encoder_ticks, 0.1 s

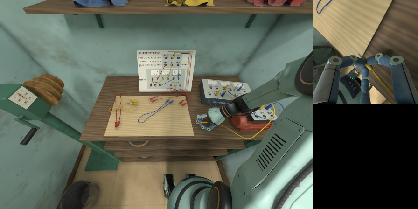R joints 29 20 125 45 54 30, 340 -48 946, 5 56 -82, -6 -82 -57, 7, tips 0 -9 130, 12 5 133, -12 5 132. Torso joints 279. Base. Camera 46 209 1521, 60 -1 -80, -1 -100 0
2375,2280,3468,2560,2661,2386,7,0,-9,130,12,5,133,-12,5,132,279,0,0,2048

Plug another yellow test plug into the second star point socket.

2375,2276,3465,2556,2668,2392,0,0,-7,129,3,2,127,-3,3,126,279,0,0,2048
